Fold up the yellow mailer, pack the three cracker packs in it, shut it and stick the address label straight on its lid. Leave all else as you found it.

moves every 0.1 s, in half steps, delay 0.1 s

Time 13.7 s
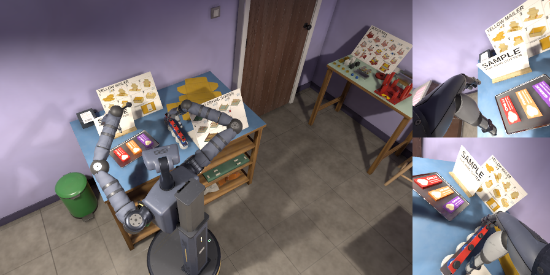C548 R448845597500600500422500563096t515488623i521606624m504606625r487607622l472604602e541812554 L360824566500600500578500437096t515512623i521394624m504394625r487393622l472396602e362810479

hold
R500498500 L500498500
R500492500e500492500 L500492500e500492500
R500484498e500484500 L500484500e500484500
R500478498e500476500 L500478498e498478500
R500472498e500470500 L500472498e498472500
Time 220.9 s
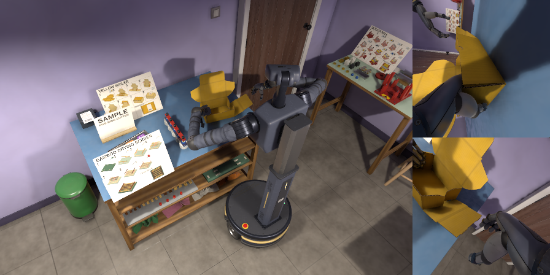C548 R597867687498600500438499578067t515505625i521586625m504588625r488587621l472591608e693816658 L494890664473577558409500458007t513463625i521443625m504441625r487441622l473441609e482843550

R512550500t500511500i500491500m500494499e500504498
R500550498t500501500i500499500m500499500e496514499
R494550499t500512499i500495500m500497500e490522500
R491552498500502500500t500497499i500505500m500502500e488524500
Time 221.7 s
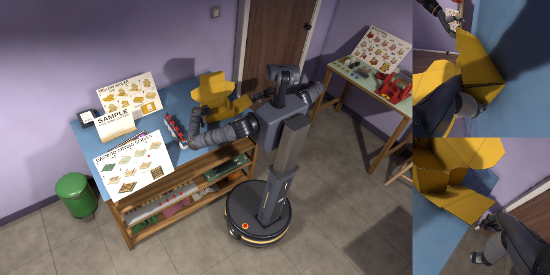C548 R595886686499600499439500579062t515508624i521585625m504586625r488587621l473588609e690823658 L494890664473577558409500458007t513464625i521443625m504441625r487441622l473441609e482843550

R459446488502486502500 Li499503499
R454438487505484503500
R450442486506480507500
R448450486508476509500
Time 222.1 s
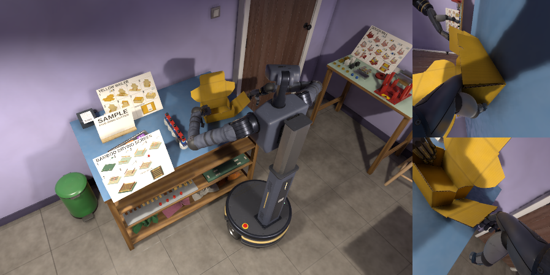C548 R587875684497600502431496573063t515508624i520586625m504586625r488587621l473588609e687822660 L494890664473577558409500458007t512463625i521443625m504441625r487441622l473441610e482843550

R446458487511470512500
R447464489511468514500i501501500
R454474493509468514500
R458484494510468516500
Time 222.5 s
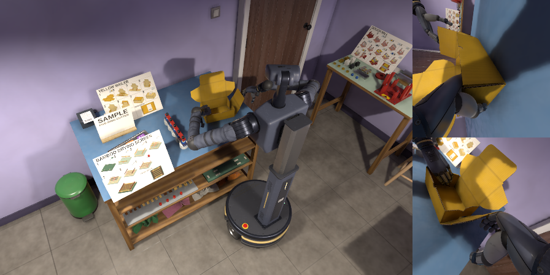C548 R575866681485599508416483552063t515508624i521586625m504586625r488587621l473588609e683822663 L494890664474577558409500458007t512463625i520443625m504441625r487441622l473441610e482843550

R460490494508466517500
R458492494508468517500
R454494497506470521500
R454500495504470522500e486498509
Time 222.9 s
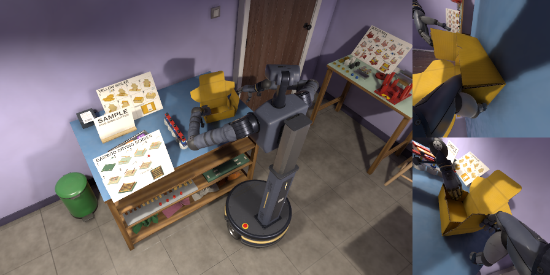C548 R566864680472596508410471532063t515508624i521586625m504586625r488587621l473588609e682822664 L494890664474577558409500458007t512463625i520443625m504441625r487441622l473441610e482843550

R454502493504470522500e480492514
R454502493504470522500
R463506497504474520500
R472510502501478516500e478490513
